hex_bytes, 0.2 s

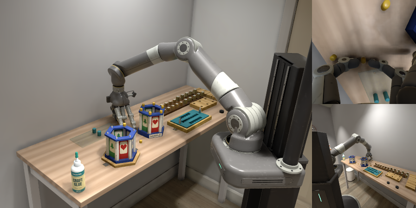R -163 778 1517, 1 100 -1, 50 -2 -87, 21, tips 0 -23 158, 30 125 157, 0 21 160, -30 125 157. Base. Camera 788, 2 40 91, 100 -4 0

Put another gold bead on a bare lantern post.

8027F881B800800800DC4800800800800800800800800800800800800800800800
